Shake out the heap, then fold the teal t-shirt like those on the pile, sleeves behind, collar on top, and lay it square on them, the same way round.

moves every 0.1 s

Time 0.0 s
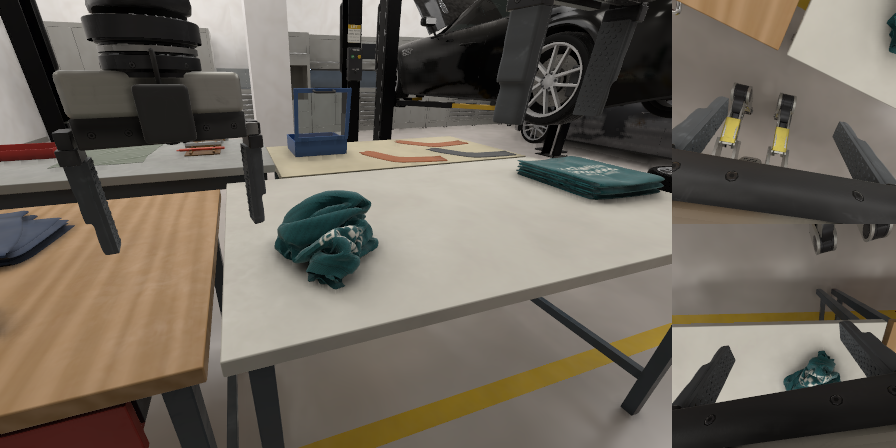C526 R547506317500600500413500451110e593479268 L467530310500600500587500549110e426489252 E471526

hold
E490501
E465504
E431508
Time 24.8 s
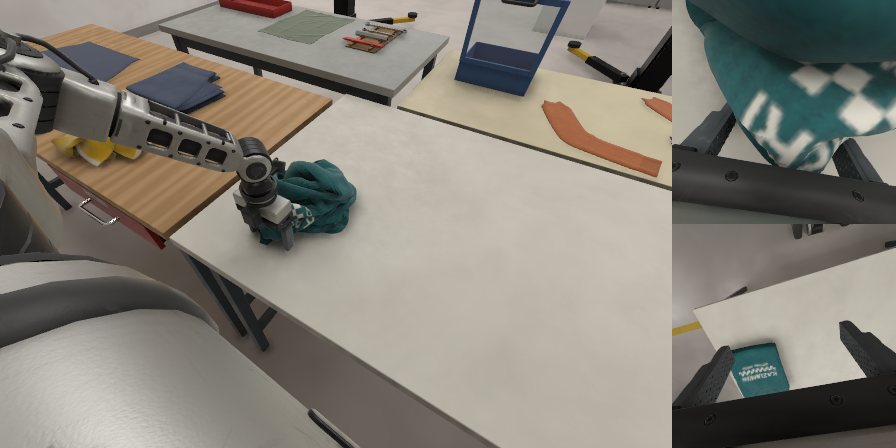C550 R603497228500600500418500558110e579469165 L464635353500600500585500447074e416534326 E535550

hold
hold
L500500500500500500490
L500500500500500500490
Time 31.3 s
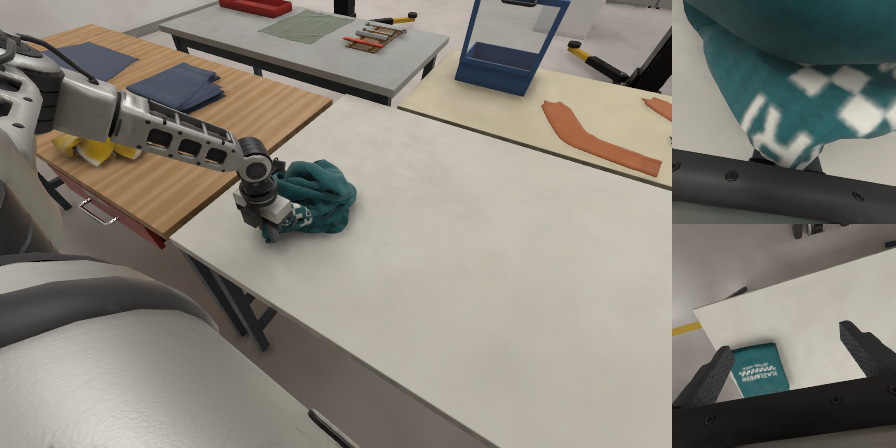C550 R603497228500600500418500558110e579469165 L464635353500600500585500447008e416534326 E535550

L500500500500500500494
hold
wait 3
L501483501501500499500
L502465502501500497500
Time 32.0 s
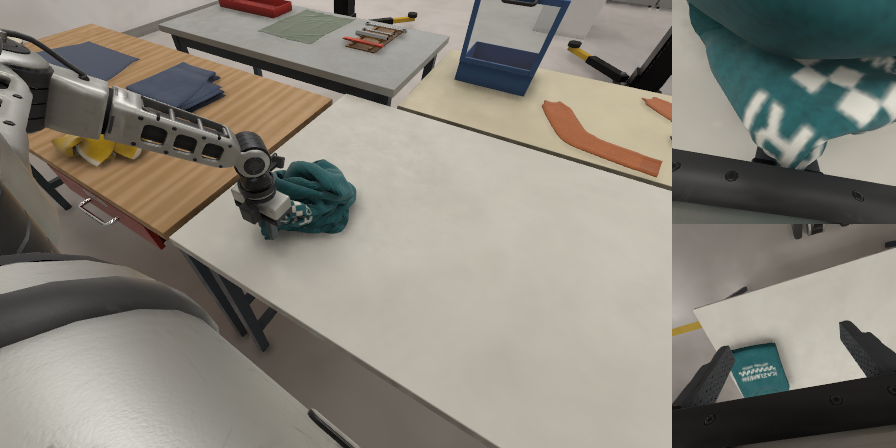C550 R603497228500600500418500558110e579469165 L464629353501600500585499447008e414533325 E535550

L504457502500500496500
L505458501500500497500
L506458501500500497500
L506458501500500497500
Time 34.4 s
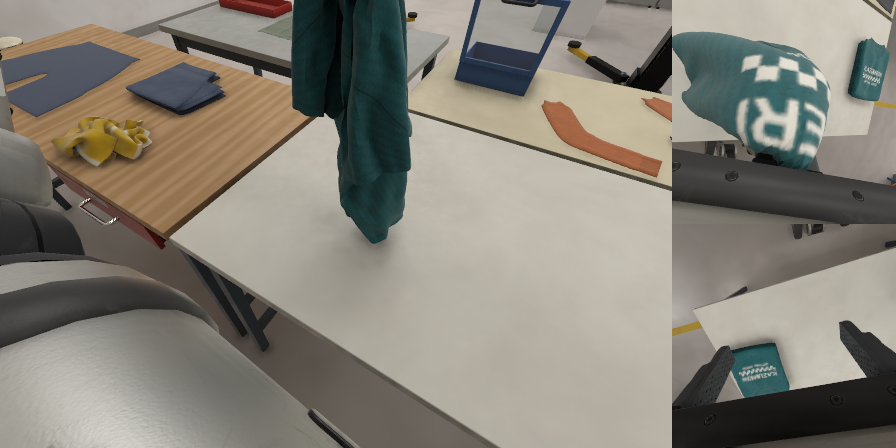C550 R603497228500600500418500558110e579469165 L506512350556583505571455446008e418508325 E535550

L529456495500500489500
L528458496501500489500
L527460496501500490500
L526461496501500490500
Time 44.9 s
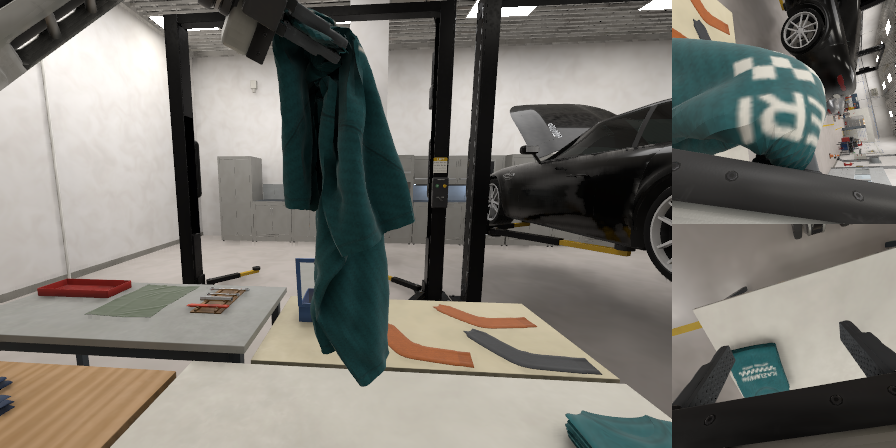C508 R593514270500600500401500514110e600487204 L502458351582530549551422462008e426496288 E508508

hold
hold
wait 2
R495502504497504505497e504501509 L500504499496497500500
R490505509495509509493e508502517 L500509499493493500500
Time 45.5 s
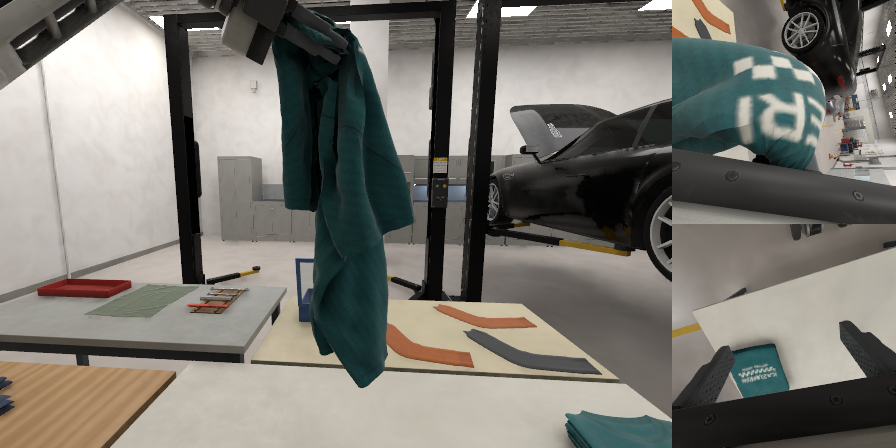C508 R592514271497600498401498516107e601487205 L502459350581531550551422465008e426496288 E508508

R489506512494510511500e510504520 L501511499492492499500
R488505511494510511497e511506520 L501512498492492499500
R488504511493510512500e511507519 L500511498492492500500
R488505511493510512497e510507518 L500511497491492500500
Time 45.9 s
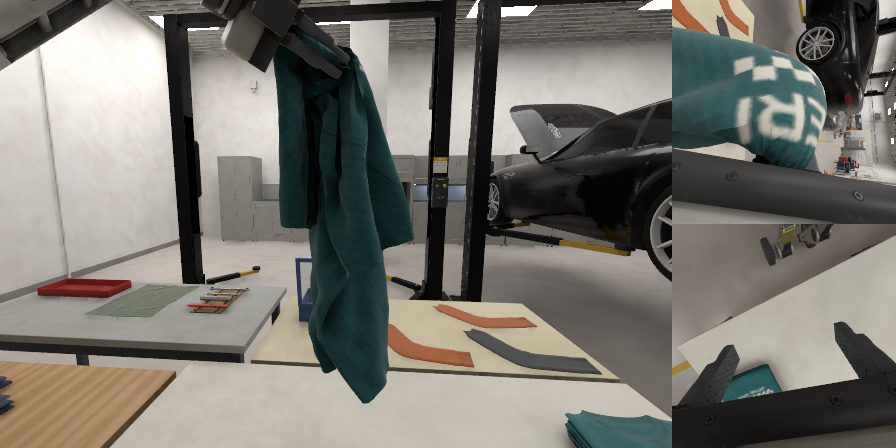C508 R587517275480597490407484532100e605489214 L502464350575537555554418482008e423495286 E508508

R488505511494510511500e507505514 L501511498491492500500
R488505511494511511496e503502511 L500511498491492500500
R488504511494511512500 L500511497492492500500
R488504511494510512497 L500511497492492500500
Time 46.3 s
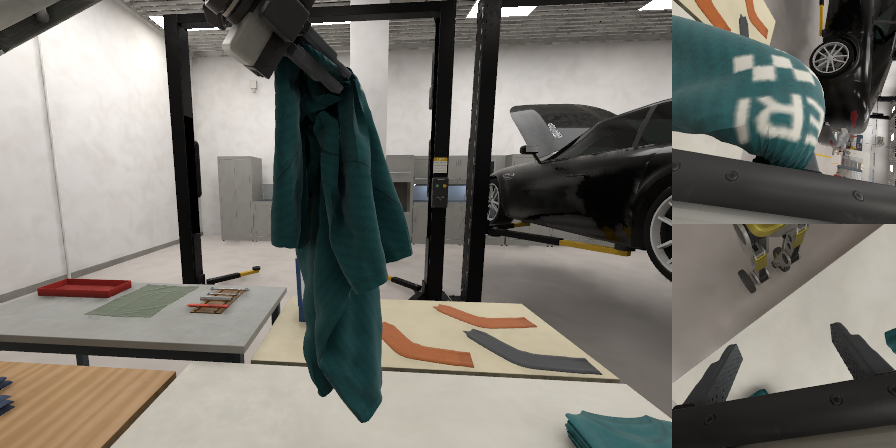C508 R581519280462591486417473548093e607490219 L502469349568544558555417499008e423493284 E508508

R489504512494510511500 L501511498491492501500
R489504513494510511497 L501511497491492501500
R489504512494510511500 L500511497491492500500
R488504512494510511496 L500511497492492500500
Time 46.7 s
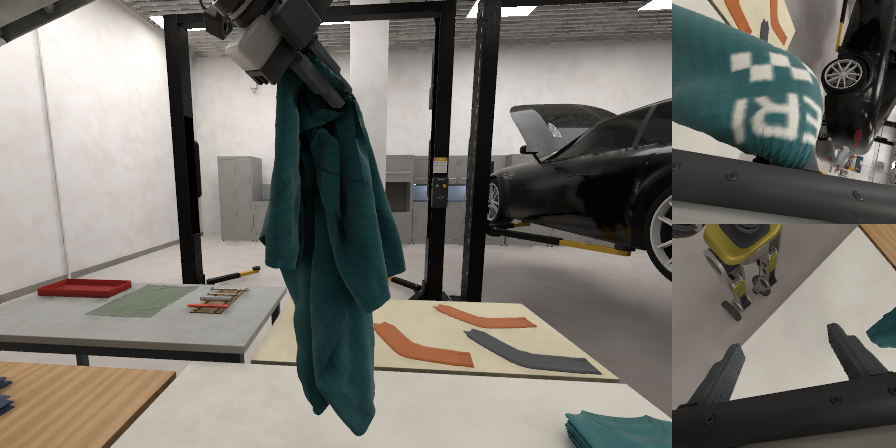C508 R576521286445582484430465563087e608492224 L502474348561553560555418517007e424492283 E508508

R488503512494510512500 L500512497492491500500
R489503512494510512497 L501511497491491500500
R490503513493510511500 L501511497491492500500
R489503513493510511497 L500511497492492500500
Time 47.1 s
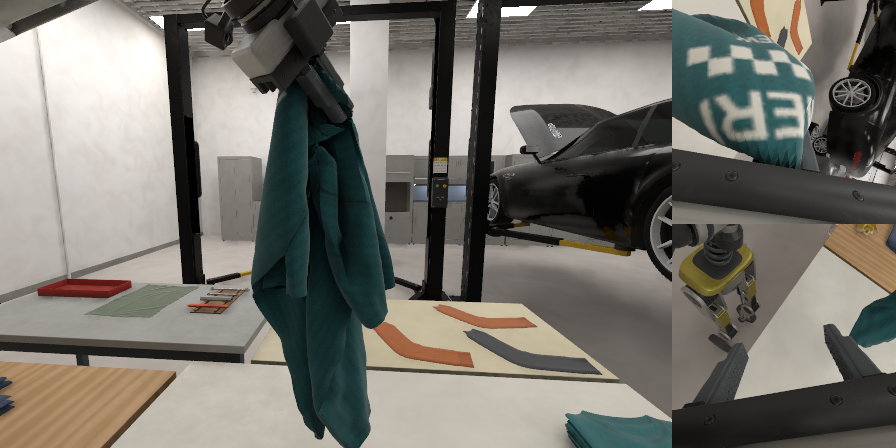C508 R571522291430570486447462576080e610494227 L503479347553560559551421534007e426490283 E508508

R489503513494511511500 L500512497492492501500
R489503513494511511496 L501511497491492501500
R490503513494510512500 L501511497491492500500
R490503514494510512497e503504503 L500511497492492500500e505496497
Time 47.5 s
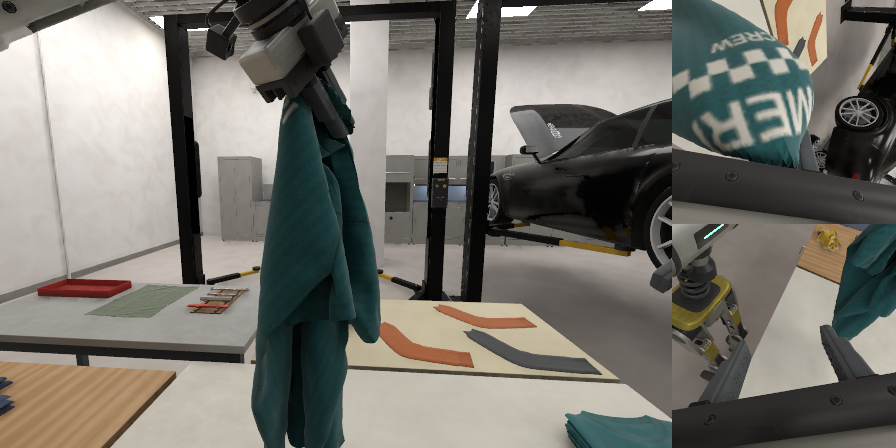C508 R567523297417555492467462586073e612497229 L503484345546568557547427550007e429489282 E508508

R489503514494510511500e503504502 L500511496492492500500e506495496
R489503513494511511497e504506502 L500511495491492500500
R490503513494511511500 L500511496491492500500
R491503514494510511496 L501511497491491501500
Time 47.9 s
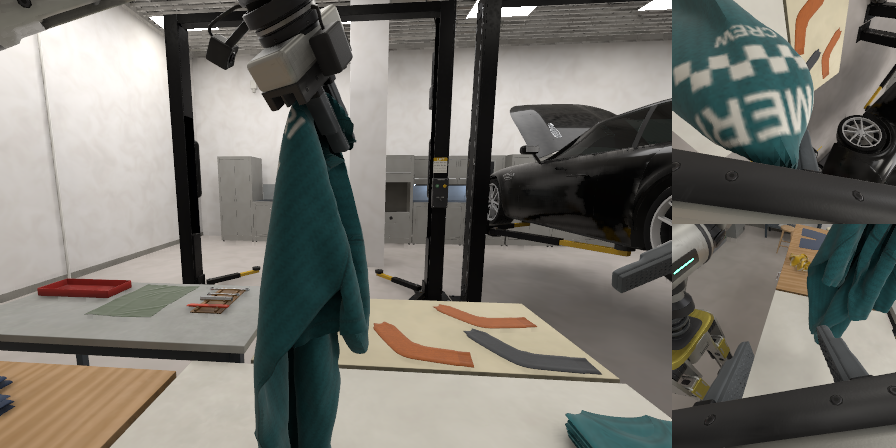C508 R562524303409541502487467594067e614499230 L503489344539575553540434564007e432488281 E508508

R491503514494510511500 L501511497492491501500
R491502514494510511497 L501511496492492500500
R491502514493510511500 L500511496491492500500
R491503514494511512497 L500511496491492500500
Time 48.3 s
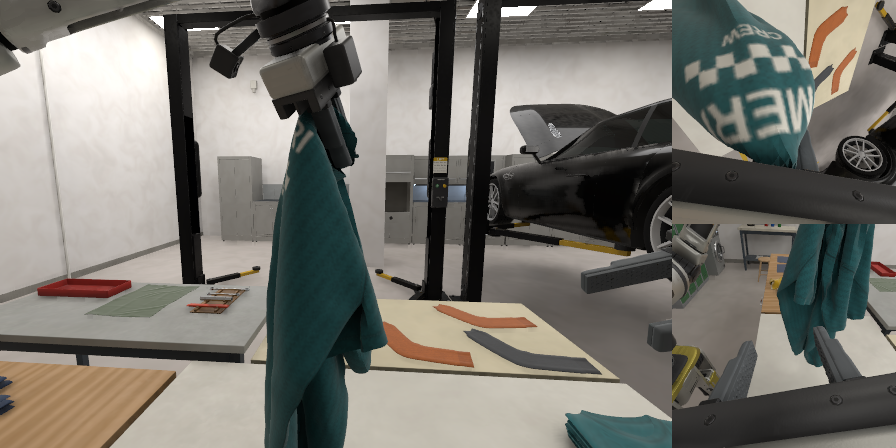C508 R558526309404526512506476597060e616502231 L503493342533582548531443576007e435488282 E508508

R491503515494511512500 L500511496491492500500
R492503514494510511496 L501511495491492501500
R492503514494510511500 L501511496492492501500
R492503514494510511497 L501511496492492500500
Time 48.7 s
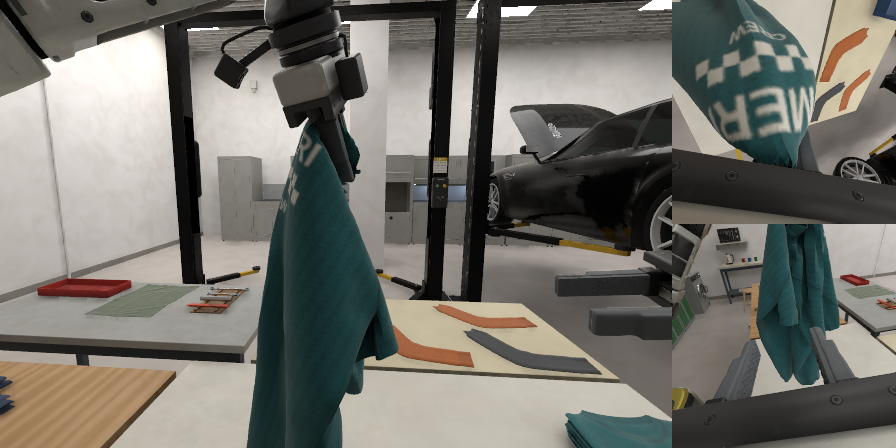C508 R554527315404511526525488596053e618506231 L504498340527587540522454586007e438488283 E508508

R492503515493510511500 L501511496491492500500
R492503514494510510500 L500510496491492500500
R495502508497507506500 L500506498495495500500
R499500502
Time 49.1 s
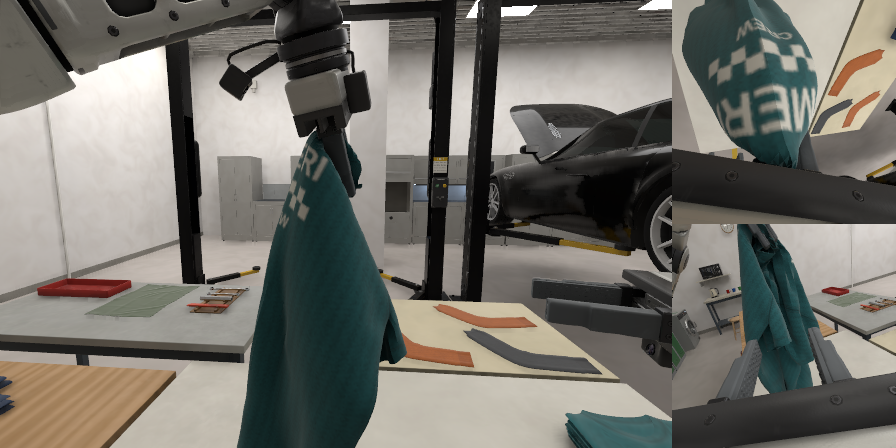C508 R551528321407500538538500593050e620509232 L504502339523591533512463592007e441489284 E508508

R500499500500500501500
R500500500
hold
hold
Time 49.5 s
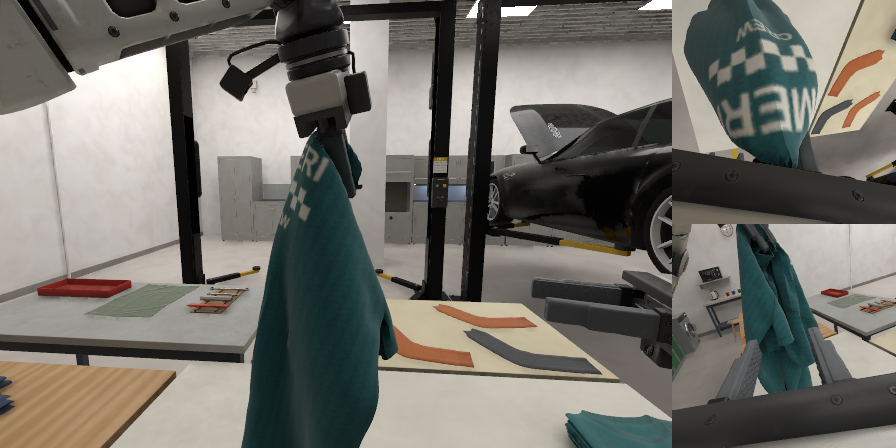C508 R551528321407500538538500593050e620510233 L504503339523591533512463592007e441489284 E508508

hold
hold
hold
hold
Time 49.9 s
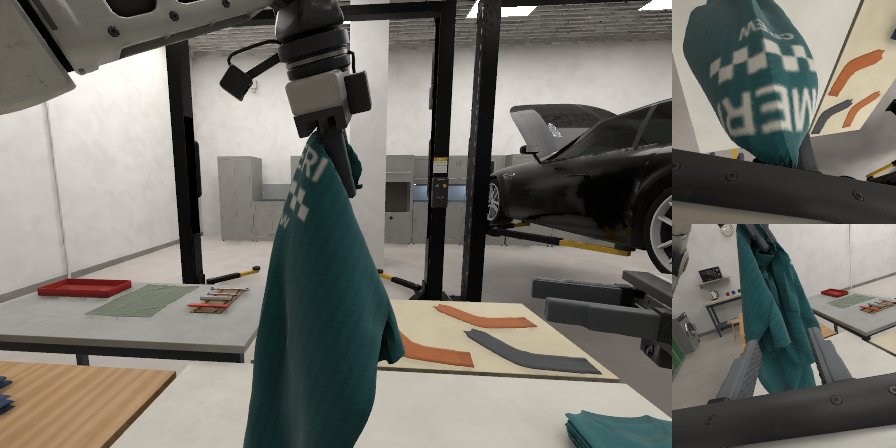C508 R551528321407500538538500593050e621510233 L504502339524591533512463592007e441489284 E508508

hold
hold
hold
hold
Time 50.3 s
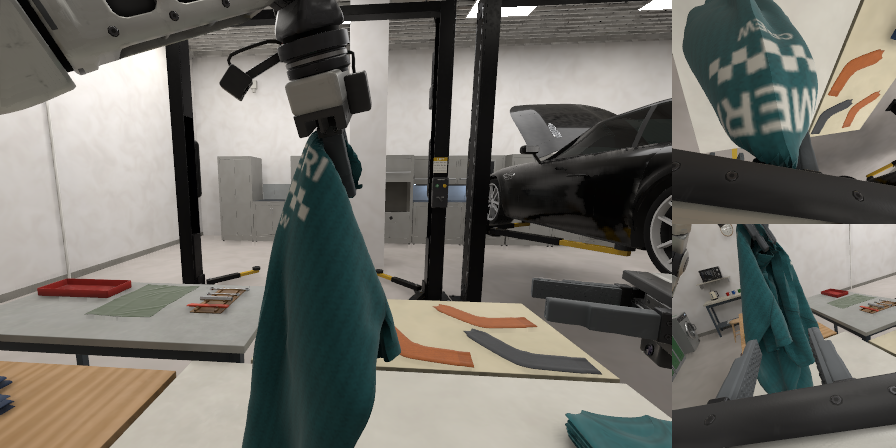C508 R551528321407500538538500593050e621510233 L504502339524591533512463592007e441489284 E508508

hold
L500500499
hold
hold
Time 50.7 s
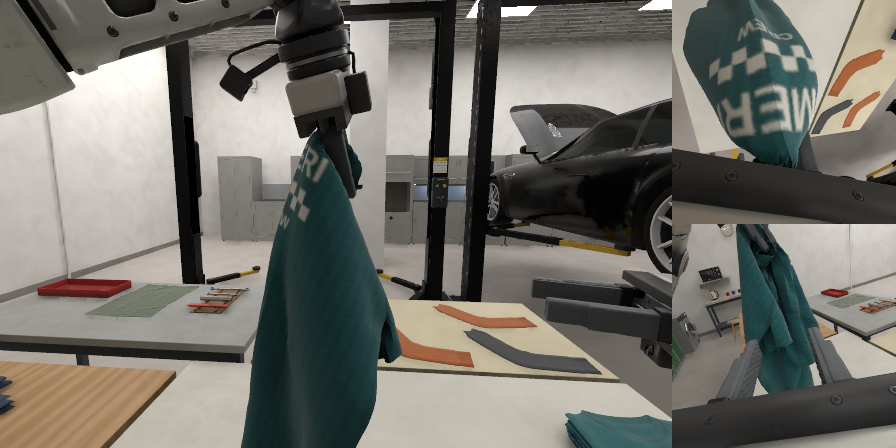C508 R551528321407500538538500593050e621510233 L504503339524591533512463592007e441489284 E508508

hold
hold
hold
hold
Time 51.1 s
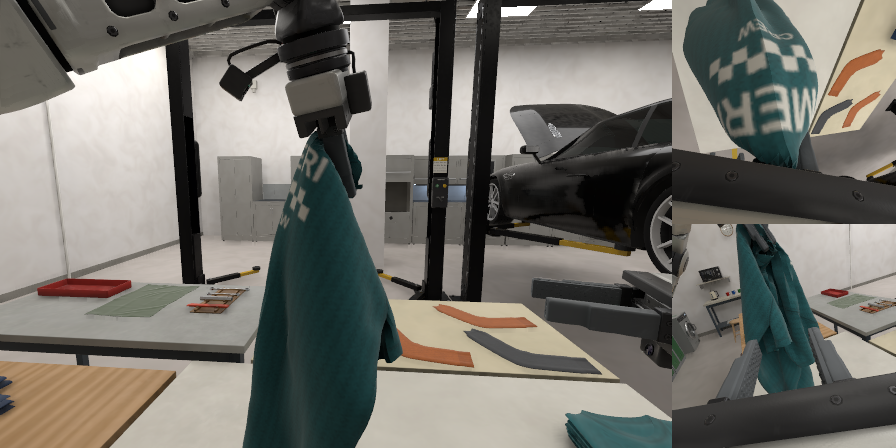C508 R551528321407500538538500593050e621510233 L504503339524591533512463592007e441489284 E508508

hold
hold
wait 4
R487512504500497500500
R474523508500493499503e491498532
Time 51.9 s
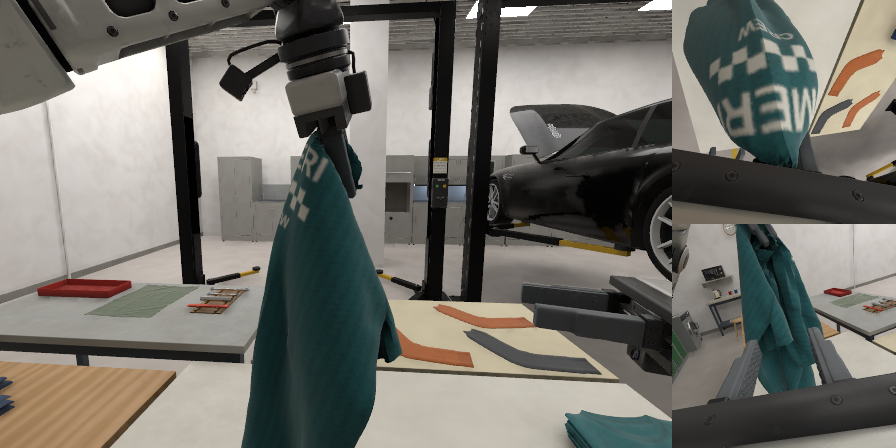C508 R547532322406500535535500594051e620510235 L504502339523591533512463592007e440489284 E508508

R468527510500492499500e487499539
R468523508500492500500
R469519506500492500500
R470515506500492500503
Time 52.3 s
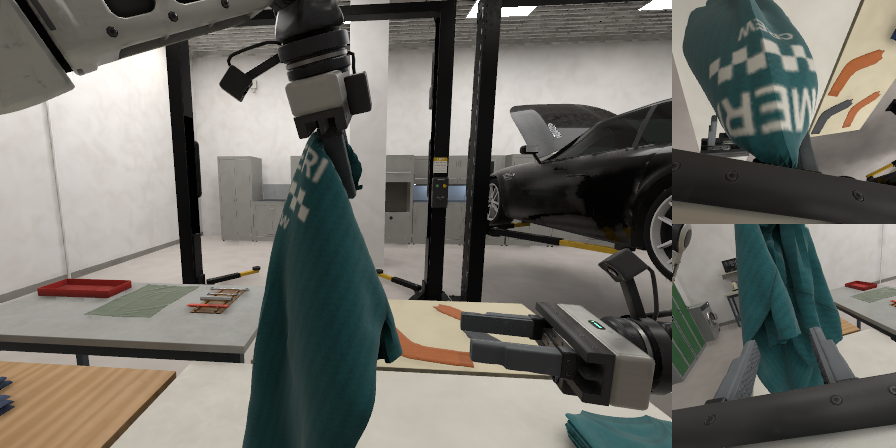C508 R534541325403500523523500597056e614510251 L504503339523591533512463592007e440489284 E508508

R469510506500493500500
R469506506500495500500
R470503506
R470502505
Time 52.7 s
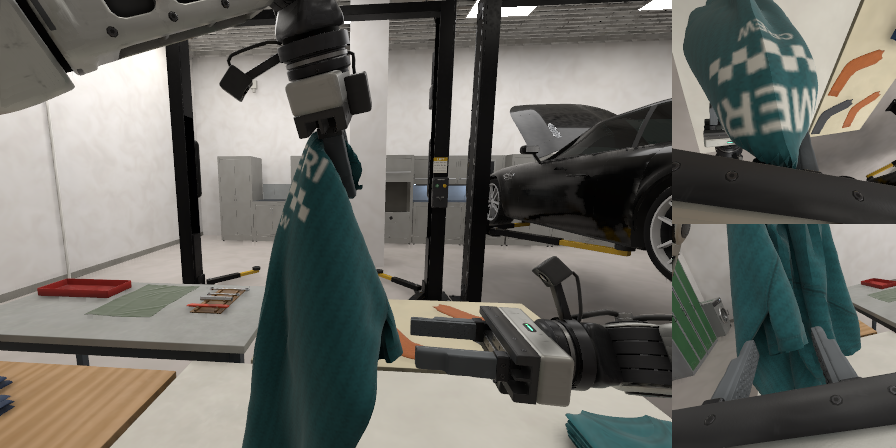C508 R520543328401500516516500599056e608512262 L504503339523591533512463592007e440489284 E508508

R470501504500500500500
R472500503
R483500502
hold
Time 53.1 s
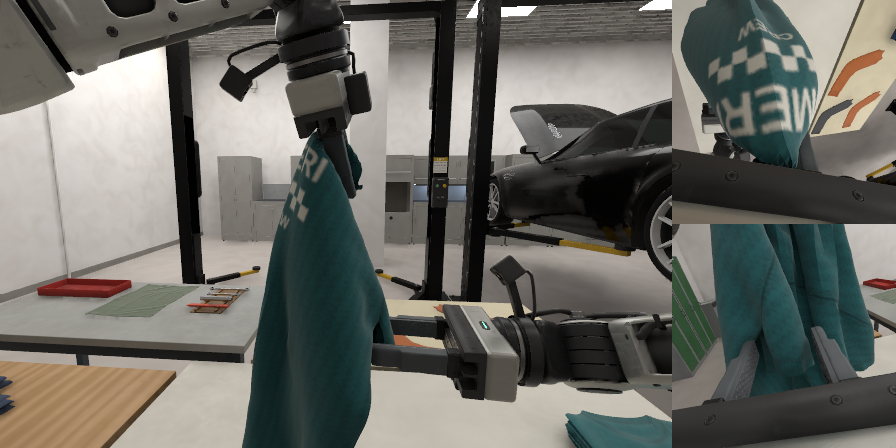C508 R511544329401500516516500599056e603512267 L504503339524591533512463592007e441489284 E508508

hold
hold
hold
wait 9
R500500500500500500460
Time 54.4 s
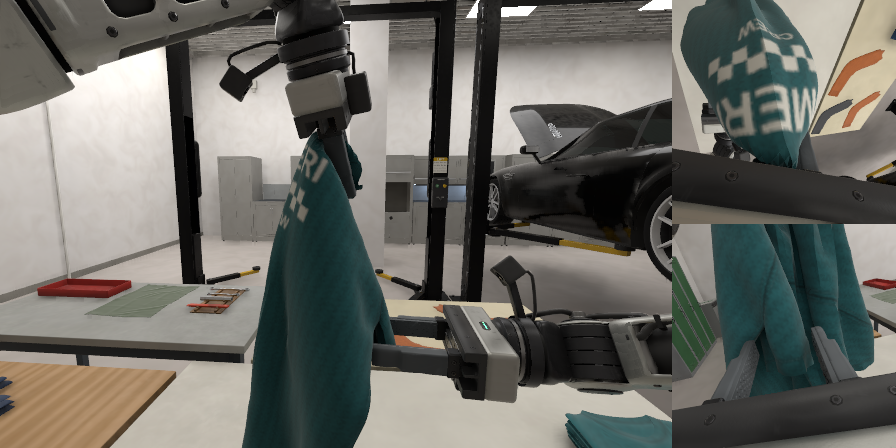C508 R511544329401500516516500599056e603512267 L504503339524591533512463592007e440489284 E508508

R500500500500500500460
R500500500500500500460
R500500500500500500490
R500500500500500500492
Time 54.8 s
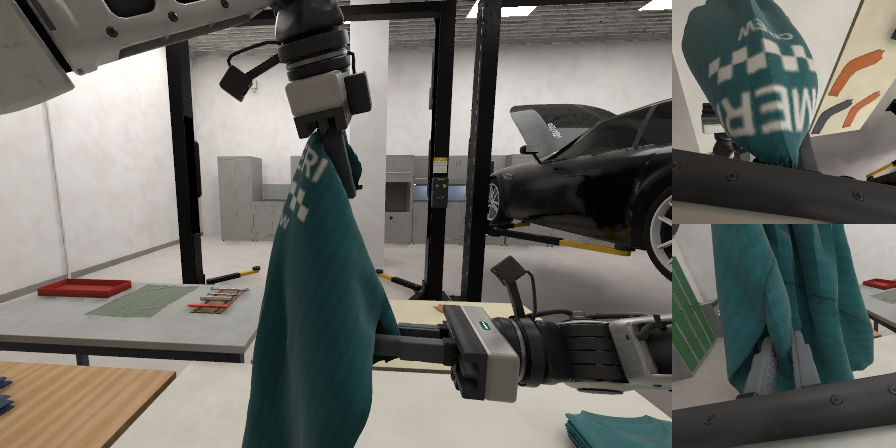C508 R511544329401500516516500599016e603512267 L504503339524591533512463592007e440489284 E508508

R500500500500500500492
R500500500500500500492
hold
R500500500500500500495
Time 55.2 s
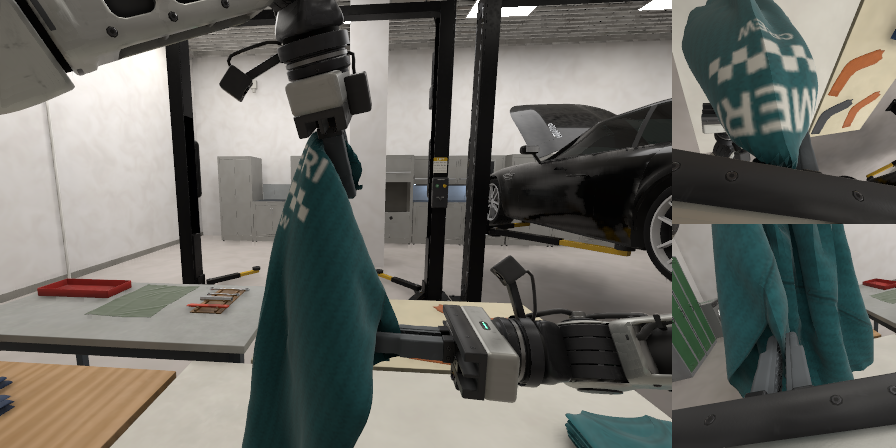C508 R511544329401500516516500599006e603512267 L504503339524591533512463592007e440489284 E508508

hold
hold
hold
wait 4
R511488501500503500500
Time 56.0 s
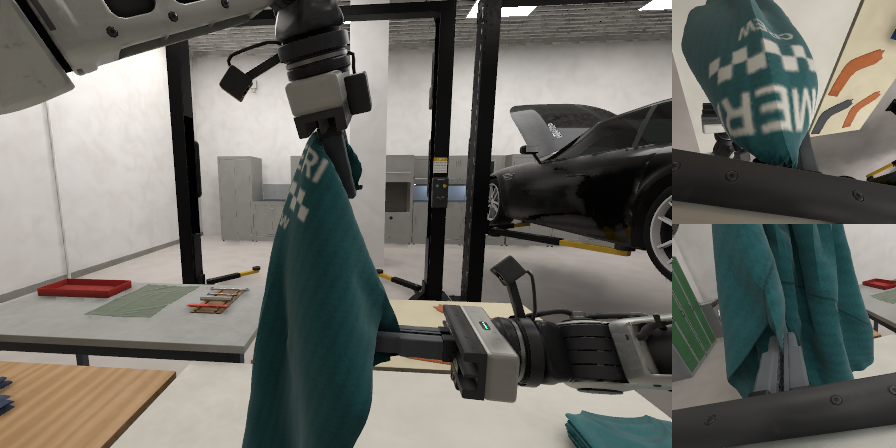C508 R511543329401500517517500599003e603512267 L504503339524591533512463592007e440489284 E508508

R523475502500507500500
R528469501500508500500
R528470501500508500500
R527471503500509500500
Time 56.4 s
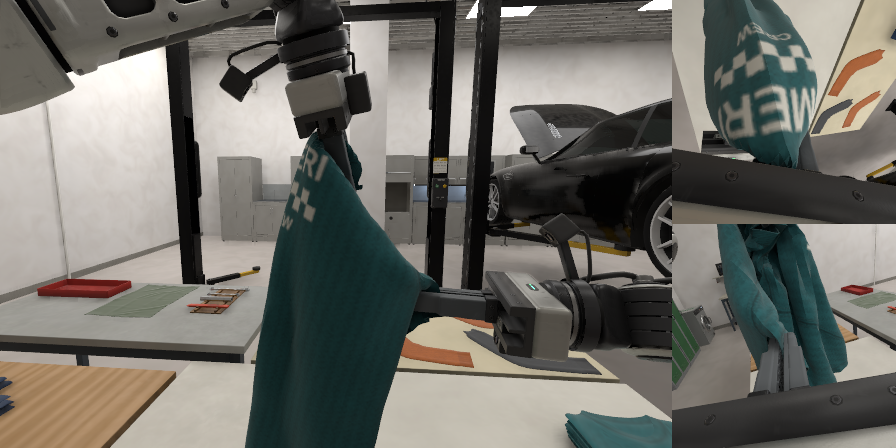C508 R523530330404500529529500596003e609507256 L504503339524591533512463592007e440489284 E508508

R527471503500509500500
R528470502500508500500
R526472501500507500500
R516483501500505500500
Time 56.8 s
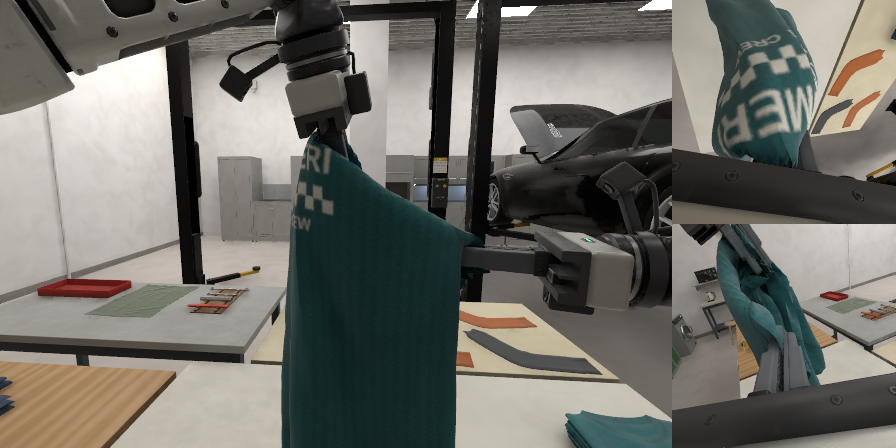C508 R534518331408500540540500592003e612503245 L504503339524591533512463592007e440489284 E508508

hold
R500500501
hold
hold
